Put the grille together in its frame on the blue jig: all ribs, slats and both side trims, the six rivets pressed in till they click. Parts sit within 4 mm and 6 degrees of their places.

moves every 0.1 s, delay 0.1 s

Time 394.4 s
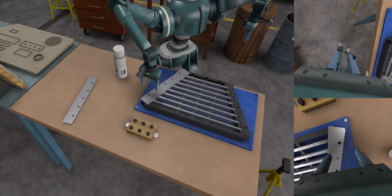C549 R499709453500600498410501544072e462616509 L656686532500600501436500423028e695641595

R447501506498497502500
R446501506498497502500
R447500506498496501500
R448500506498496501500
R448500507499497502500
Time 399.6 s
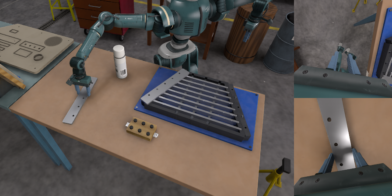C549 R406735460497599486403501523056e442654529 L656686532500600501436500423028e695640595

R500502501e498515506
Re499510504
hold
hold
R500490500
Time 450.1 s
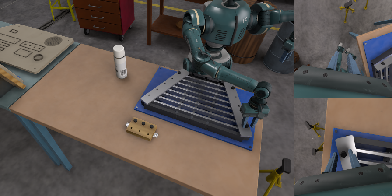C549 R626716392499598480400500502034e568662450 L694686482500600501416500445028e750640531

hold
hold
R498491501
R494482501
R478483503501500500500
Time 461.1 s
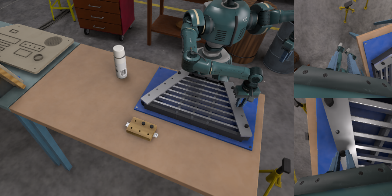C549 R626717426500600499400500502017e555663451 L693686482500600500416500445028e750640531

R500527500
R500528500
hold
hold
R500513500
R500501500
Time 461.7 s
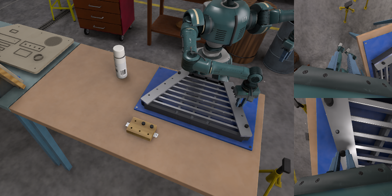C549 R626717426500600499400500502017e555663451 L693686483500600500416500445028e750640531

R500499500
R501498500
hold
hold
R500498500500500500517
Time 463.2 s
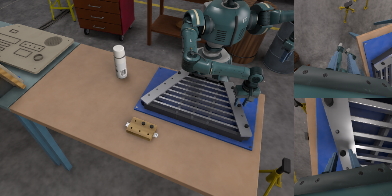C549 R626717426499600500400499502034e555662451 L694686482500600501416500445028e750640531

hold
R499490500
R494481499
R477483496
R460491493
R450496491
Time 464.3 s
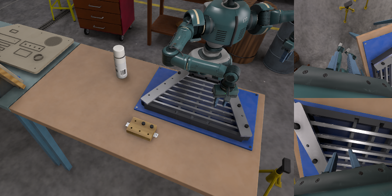C549 R590710420500600500400500502034e524660461 L694686482500600501416500445028e750640531

R447501491
R447500491
R447500491
R446500491
R447500491e481497518
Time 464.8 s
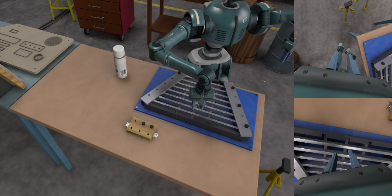C549 R560710414500600500400500502034e510660472 L694686482500600501416500445028e750640531

R447500491e484497516
R447500491e487499515
R447500491e489499513
R447500492
R447500492
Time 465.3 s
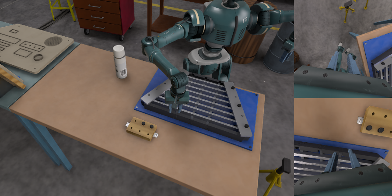C549 R531710409500600500400500502034e503659480 L694686482500600500416500445028e750640531

R447501491
R448503491
R452509492
R459515493
R473520495
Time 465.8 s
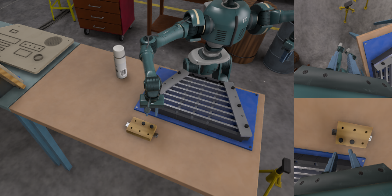C549 R503713404500600500400500502034e503661479 L694686482500600501416500445028e750640531

R487520498
R496512499
R500504499500500500500
hold
R500500500
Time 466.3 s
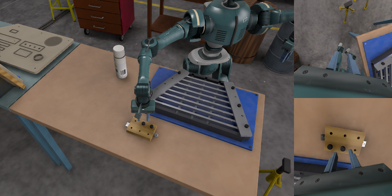C549 R497720403500600500400500502034e504662478 L694686482500600501416500445028e750640531

hold
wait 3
R500509500
R500517500
R500520500
R500517500
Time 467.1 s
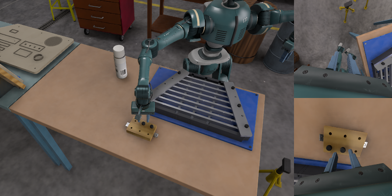C549 R497724403500600500400500502034e505664478 L694686482500600501416500445028e750640531

R500510500
hold
hold
R500500500500500500466
hold
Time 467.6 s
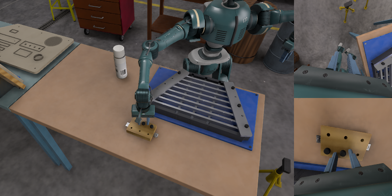C549 R497728403500600500400500502033e505665478 L694686482500600501416500445028e750640531

hold
hold
hold
hold
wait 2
R500489500
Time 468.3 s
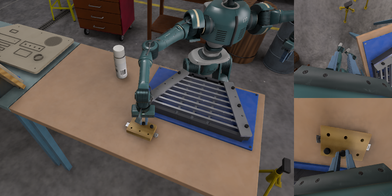C549 R497728403500600500400500502017e505665478 L694686482500600501416500445028e750640531

R500476501
R501463503
R503456507
R509456517
R514463529
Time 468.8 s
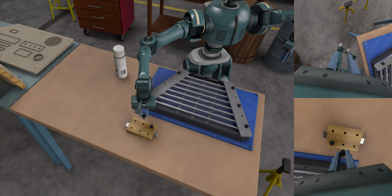C549 R499709407500600500400500502017e501659482 L694686482500600501416500445028e750640531

R519476540
R523489547
R524497549
R524500550
R524501550
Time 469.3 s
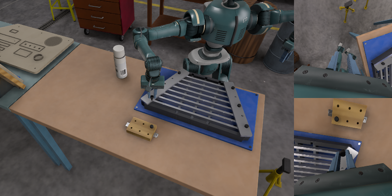C549 R511702432499600499400499502017e490658504 L694686482500600501416500445028e750640531

R525501550
R524501550e492502536
R524502550e494504534
R523505547e496504533
R521508543e498502530
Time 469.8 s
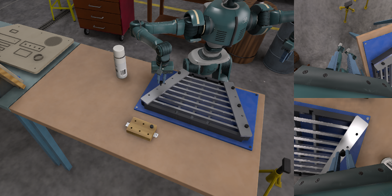C549 R523702459499600500400499502017e486660524 L694686482500600501416500445028e750641531

R516513531e500502522 Le501500500
R510515519
R504510508
hold
hold
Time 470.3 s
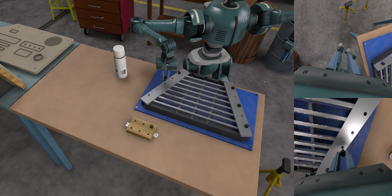C549 R528707469500600500400500502017e486660531 L694686482500600501416500445028e750641531

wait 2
R500506500
R500511500
R500510501
R500508500
R500510500
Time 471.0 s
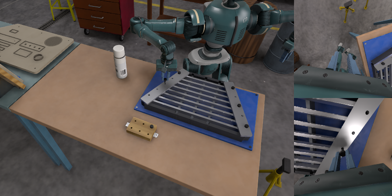C549 R528711469500600500400500502017e486660531 L694686482500600501416500445028e750641531

R500512500
R500512500
R500510500
R500507500
R500504500
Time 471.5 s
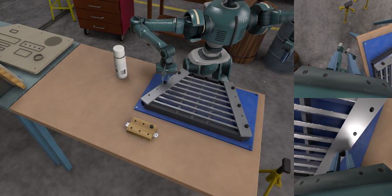C549 R528717469500600501400500502017e486659531 L694686482500600501416500445028e750641531

R500503500
R500503500
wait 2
R500509500
R500515500
R500520500
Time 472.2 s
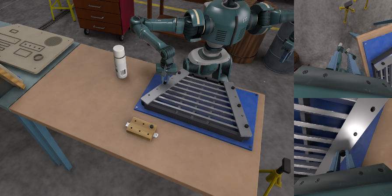C549 R528718469500600500400500502017e486659531 L694686482500600500416500445028e750641531

R500524500
R500524500
R498502497500500500500
hold
hold
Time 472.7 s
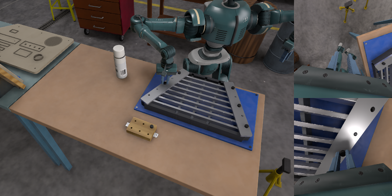C549 R528718469500600500400500502017e486659531 L694687482500600501416500445028e750641531

hold
R498502497500500500500
R498502497500500500517
hold
hold
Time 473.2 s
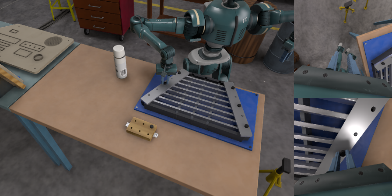C549 R528718468500600500400500502026e486659531 L694686482500600500416500445028e750641531

hold
R501499500
R501491500
R500484500501500499500
R500489500
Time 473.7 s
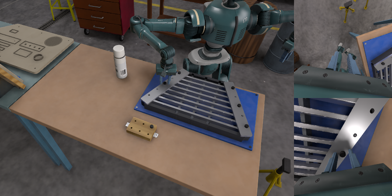C549 R528716468500600500400500502034e486659531 L694686482500600501416500445028e750641531

R500497500
hold
hold
R501503501500500500493
R501506502
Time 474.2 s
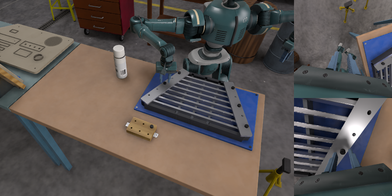C549 R528714468501600500400501502029e486659531 L694686482500600501416500445028e750641531

R501509502
R500510501
R500507500
hold
hold
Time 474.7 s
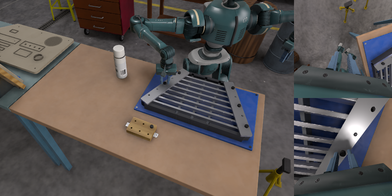C549 R528718469501600500400501502027e486658531 L694686482500600501416500445028e750641531

R500500500500500500473
hold
hold
hold
hold
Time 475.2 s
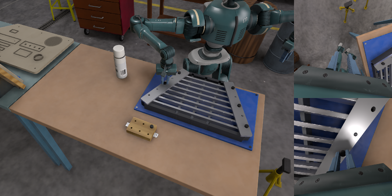C549 R528718469501600501400501502017e486658531 L694686482500600501416500445028e750641531

hold
R500499500
R500498500
hold
hold
R500498500500500500517
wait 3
R500500500
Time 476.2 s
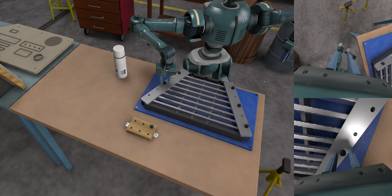C549 R528717469501600501400501502034e486658531 L694686482500600501416500445028e750641531

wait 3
R500489499
R499480494
R494483478
R488491460
R485497450
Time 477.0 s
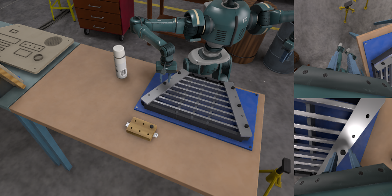C549 R526711462501600500400501502034e487659523 L694686482500600500416500445028e750641531

R485500447
R485500447
R484500447
R484500447e512500459
R484500446499500501500e515498458
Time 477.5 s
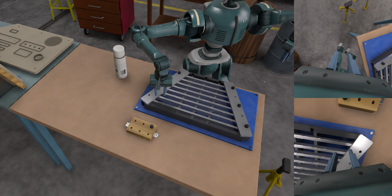C549 R518710433501600501400501502034e491659500 L694686482500600500416500445028e750640531

R484501446e519499458
R485504448e522501458
R485509451e525501460
R487515457
R491519471 L500500500
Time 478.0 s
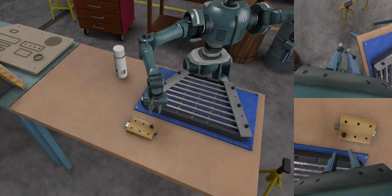C549 R510713405501600501400501502034e505660477 L694686482500600501416500445028e750640531

R495521486
R497513495
hold
R499501500
hold
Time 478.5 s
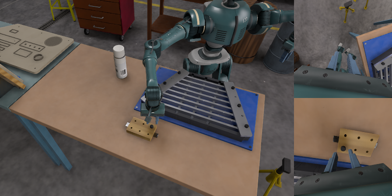C549 R509719398500600500400500502034e508662474 L694686482500600501416500445028e750640531

hold
hold
R500508500
R500517500
R499521500
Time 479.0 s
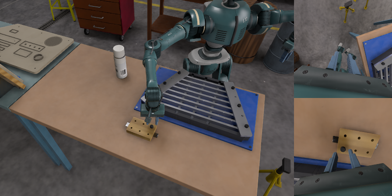C549 R508723399500600500400500502034e508663474 L694686482500600501416500445028e750640531

R499519500
R500511500
hold
hold
R500499500499500501466
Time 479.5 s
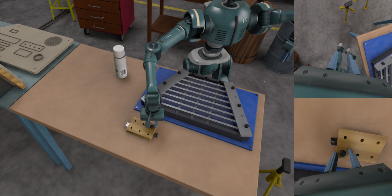C549 R508728399500600500400500502034e509665473 L694686482500600501416500445028e750640531

hold
R500500500500500500500
hold
hold
hold
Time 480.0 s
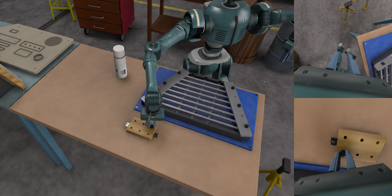C549 R508728399500600500400500502017e508665474 L694686482500600501416500445028e750640531

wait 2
R500489500
R500475500
R500462502
R500454505
R499454517
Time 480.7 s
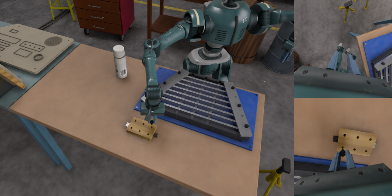C549 R508713400500600499400500502017e507660475 L694686482500600501416500445028e750640531

R497461530
R496477543
R496491552
R496499556
R496501556
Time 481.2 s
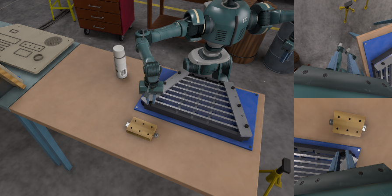C549 R506702423499600499400499502017e493658497 L694686482500600501416500445028e750640531

R497504554
R497507549
R498513535
R499517519
R499512508
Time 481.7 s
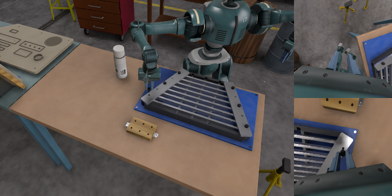C549 R505707445500600499400500502017e487658518 L694686482500600501416500445028e750640531

hold
hold
R500500500
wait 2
R500505500
R500510500
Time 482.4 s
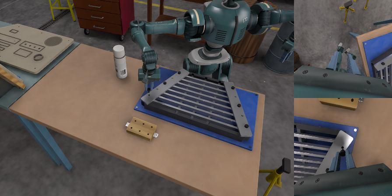C549 R505708446500600500400500502017e487658519 L694686482500600501416500445028e750640531

R500510500
R500509500
R500510500e499503502
R500511501e499503502
R500511500e499501501
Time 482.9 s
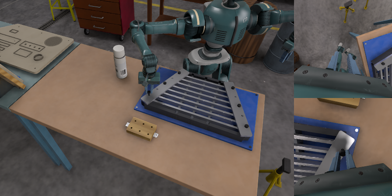C549 R505714446500600500400500502017e487659519 L694686482500600501416500445028e750641531

R500510500e499500501
R500508500
R500505500
hold
R500502500
